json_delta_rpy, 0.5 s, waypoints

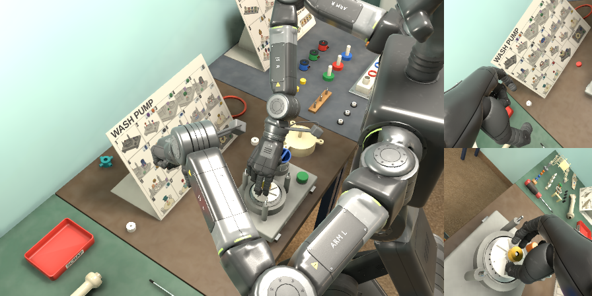R 268 46 925, 1 0 -100, 9 100 0, 33, tips 15 23 125, 24 70 125, 6 71 125, -10 41 64, -21 40 58. L 417 253 1143, 1 0 -100, -77 64 -1, 41, tips 15 -8 117, 15 -85 118, 6 -43 74, -10 -40 66, -21 -39 59. Base. Camera 100 855 1927, 24 -65 -72, -94 -35 1

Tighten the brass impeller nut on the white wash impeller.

{"right": {"position": {"x": 0.1, "y": 1.5, "z": 1.2}, "rotation": {"roll": 0.3, "pitch": 0.2, "yaw": 61.7}, "grip": 0.35, "thumb": {"thumb_x": 0.2, "thumb_y": 0.2, "thumb_z": 0.0}, "index": {"index_x": 0.1, "index_y": -0.7, "index_z": 0.0}, "middle": {"middle_x": 0.0, "middle_y": 0.1, "middle_z": 0.0}, "ring": {"ring_x": 0.0, "ring_y": -1.0, "ring_z": 2.3}, "little": {"little_x": 0.6, "little_y": -1.0, "little_z": 2.1}}, "left": {"position": {"x": 0.0, "y": 1.1, "z": -0.3}, "thumb": {"thumb_x": 0.0, "thumb_y": 0.1, "thumb_z": 0.0}, "index": {"index_x": -0.2, "index_y": -0.6, "index_z": -0.2}, "middle": {"middle_x": 0.0, "middle_y": -0.7, "middle_z": -0.7}, "little": {"little_x": 0.3, "little_y": 0.0, "little_z": 0.1}}, "base": {"forward": -0.1, "left": 0.0, "turn_left": 0.0}}
